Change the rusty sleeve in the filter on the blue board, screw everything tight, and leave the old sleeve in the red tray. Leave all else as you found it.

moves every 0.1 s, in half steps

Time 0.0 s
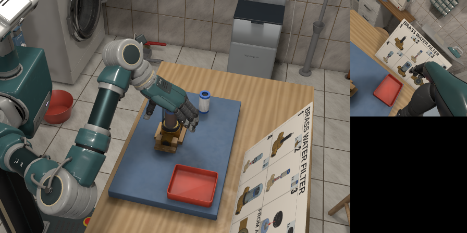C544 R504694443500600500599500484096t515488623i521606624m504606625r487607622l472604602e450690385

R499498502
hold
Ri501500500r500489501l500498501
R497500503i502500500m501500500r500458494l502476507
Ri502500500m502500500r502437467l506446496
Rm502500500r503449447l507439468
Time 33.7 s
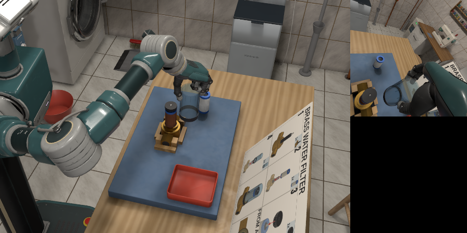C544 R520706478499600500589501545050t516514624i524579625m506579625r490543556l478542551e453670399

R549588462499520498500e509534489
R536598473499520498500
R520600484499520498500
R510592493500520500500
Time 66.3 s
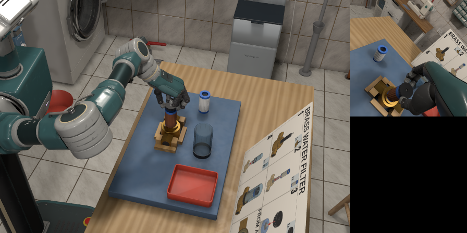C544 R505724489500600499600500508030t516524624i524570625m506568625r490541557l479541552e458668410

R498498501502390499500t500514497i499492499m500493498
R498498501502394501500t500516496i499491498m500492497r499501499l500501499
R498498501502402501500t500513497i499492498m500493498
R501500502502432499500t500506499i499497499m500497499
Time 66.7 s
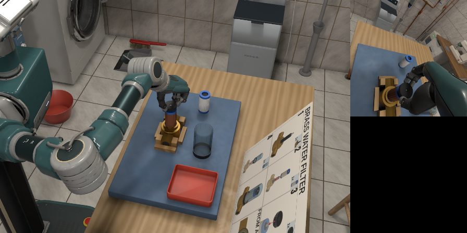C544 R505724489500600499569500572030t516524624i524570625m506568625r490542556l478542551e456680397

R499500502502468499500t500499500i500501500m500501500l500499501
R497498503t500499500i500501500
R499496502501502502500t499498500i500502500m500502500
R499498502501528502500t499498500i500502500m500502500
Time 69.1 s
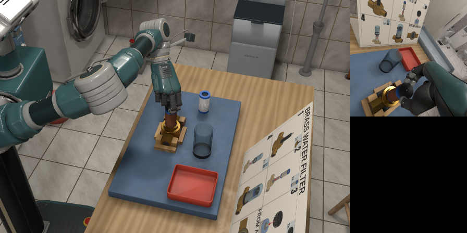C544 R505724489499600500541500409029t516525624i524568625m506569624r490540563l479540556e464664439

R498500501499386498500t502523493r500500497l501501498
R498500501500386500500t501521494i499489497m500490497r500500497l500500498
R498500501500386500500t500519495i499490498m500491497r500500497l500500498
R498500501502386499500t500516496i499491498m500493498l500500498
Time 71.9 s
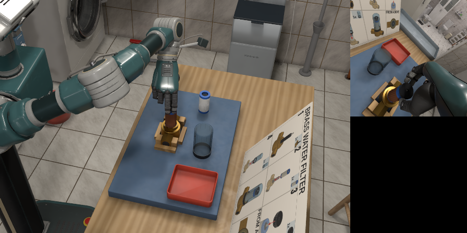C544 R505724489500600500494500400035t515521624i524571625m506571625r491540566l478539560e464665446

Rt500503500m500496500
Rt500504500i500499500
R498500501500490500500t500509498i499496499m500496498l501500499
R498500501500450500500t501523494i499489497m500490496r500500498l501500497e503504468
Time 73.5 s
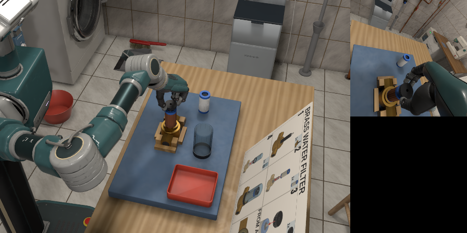C544 R505723489500600499574501568030t515524624i524568625m506569625r490541557l478541551e456679397

R501490502502464499500t501515497i499492498m500491497r500502499l500501499
R499484502t501517496i498491498m500490497
R499482502t501518496
R498486501t501517496
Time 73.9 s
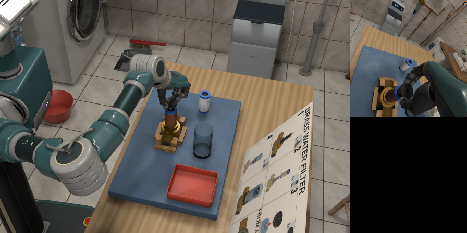C544 R505720489501600500567500574029t515524624i523568625m507569625r490543556l478542551e456681396

R499494502501500502500m499491497r499501500
Rt501516496i499492498m499492497
hold
Rt501515496i499493498
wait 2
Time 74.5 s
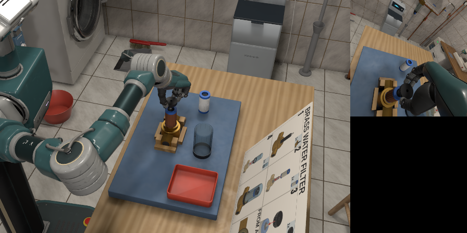C544 R505720489500600500567500574030t515523624i523568625m506568625r490543556l478542551e456681396

R497500505t502517496i499492498
Rt502519495i499491498m500491497
hold
hold
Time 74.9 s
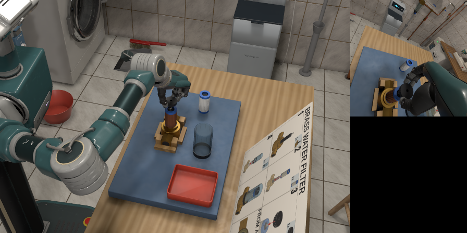C544 R505720489500600500567500574029t515524624i523568625m506568625r490543556l478542551e456681396

R499494502500504500500
R498490499500508500500
R489482483499512498500
R478478461499514498500
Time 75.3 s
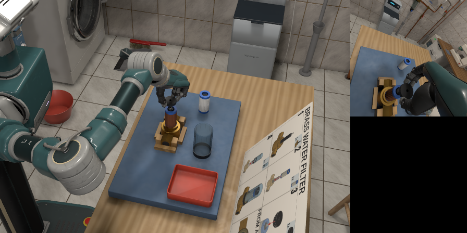C544 R504718486500600500572500570029t515524624i523568625m506568625r490543556l478542551e455679395

R465492431500516500500
R457520412498518501500t501518496e439512426
R459550410498518501500e437526427
R463570423500516500500e441538434
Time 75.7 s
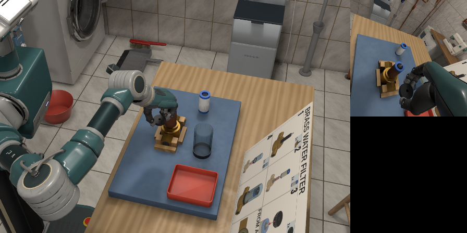C544 R495724469501600500580500560029t515523624i523568625m506568625r490543556l478542551e443681382

R470592440501516502500t501517496i499492498m500492497e453548447
R477602457499516502500t501516496e468548462
R486608475498516501500i499493498e485546477
R492602488500516500500t501515496
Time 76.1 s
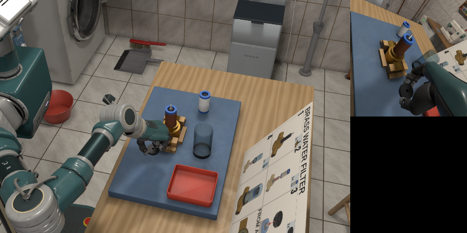C544 R492745460500600500586500550030t515523624i523568625m506568625r490543556l478542551e436691373

R495574497500514500500
R496542501500510500500
R497524503t502518496i499492498
R499518502t501514497i499494499m500494498
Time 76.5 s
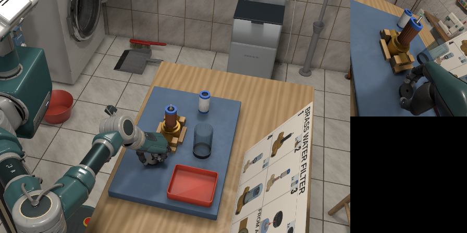C544 R491754460500600500589500545029t515523624i523567625m506568625r490543556l478542551e437696373

Rt500505499i500498499m500498499
R501502502498502499500t500499500i500501500m500501500
Rt500499500i500501500m500501500
R499500502500500500500t500498500i500502500m500502500
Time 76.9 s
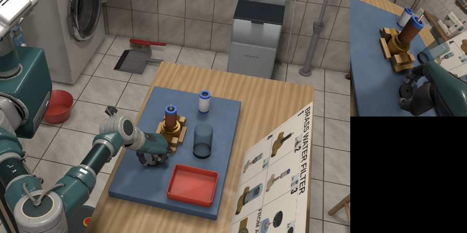C544 R491755460500600499590500544033t515521624i524569625m506570625r490543556l478542551e438697373

R498500501t500498500i500503500m500502500
Rt500495500i500507500m500506500r500499501l500499501
Rt500488500i500511500m500511500r500500503
Rt500487500i500510500m500510500r500499504l501498505
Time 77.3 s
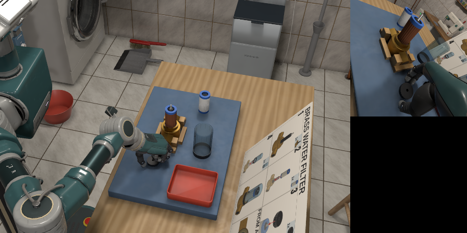C544 R491755460500600500589500545050t515513624i524578625m506578625r490543558l478541552e437697373

Rt500492500r501497505l501499504
Rt500499500r500498506l501499506
R499498502t500503500
R499480502500504500500l500499503
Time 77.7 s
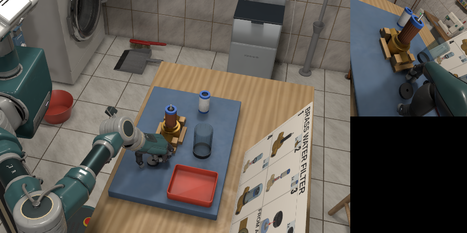C544 R491755460500600500590500545057t515510624i524582625m506582625r490540564l479539558e437697373

R499458504500506500500r500500502
R501426510500510500500l500500501
R505402517500514500500
R513392536498516501500e525432534
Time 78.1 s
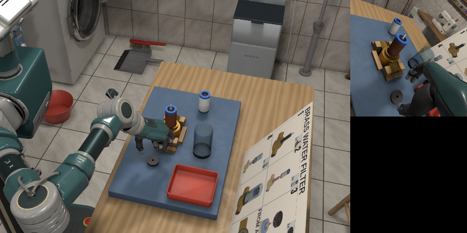C544 R492738462500600500593500537056t515511624i524582625m506582625r490540566l478539559e438690375

R520398553498516501500
R529408571500514500500
R534420580500514500500
R537438589500516500500
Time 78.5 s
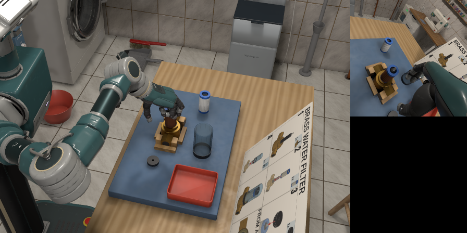C544 R499720476500600500596500526056t515511624i524582625m506582625r490540566l478539559e448677389

R537456591499516498500
R530482573499512498500
R517502545500510500500
R506510519
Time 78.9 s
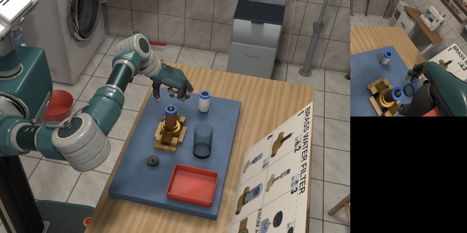C544 R505717489499600500598501518056t515511624i524582625m506582625r490540566l478539559e457671404

hold
R499500502499500498500
hold
R499502502t500502500i500498500m500498500
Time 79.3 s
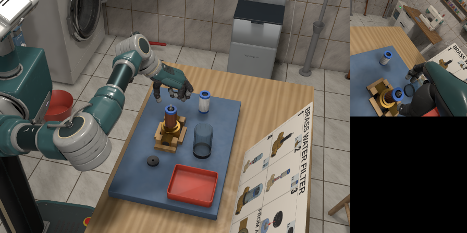C544 R505717489500600500598500518056t515511624i524582625m506582625r490540566l478539559e457671405

R497520503t500504500
R497542503t501514499i500493500m500494499r500500498l501500498
R497558503t500504500i500496500m500496500r500499500l501500500e510524497
R499564502t500506500i500492500m500492500r500500501e510524497
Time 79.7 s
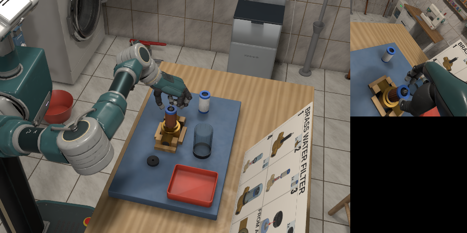C544 R505727489500600500598500518042t516520624i524576625m506577625r490540565l479539559e459675405

R499544502i500490500m500490500r500500501l500500501
R499518502i500495500m500496500
Rt500503500i500495500m500496500
Rt500503500m500497500
Rt500504500
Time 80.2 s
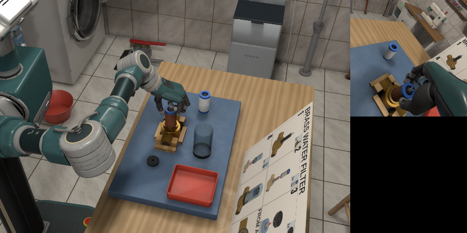C544 R505731489500600500598500518031t515522624i524568625m506569625r490540566l479539559e460677405

Rt500509498i499496499m500497499
R499498502t502522494i499490497m500491497r500500497l500500498
R499486502500502500500t503531489i498485495m499486494l501500497
R497472503500506500500t503527491i498486496r500500497
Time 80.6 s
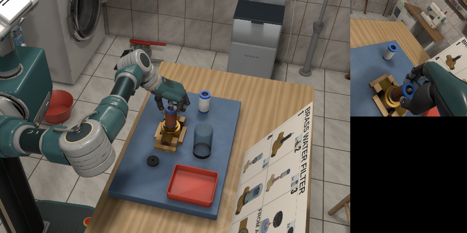C544 R505729489500600500599500517027t516525624i524567625m506568625r490540563l479539557e459676405

R497452503500508500500i498486496m499486495r500500497l501501497
R499440502500510500500t502525492r500500497
R499432502500512500500t501523493i499487497m500488496r500500497l500500498
R497432503500512500500t501521494i499489497m500489496r500500497l500500498
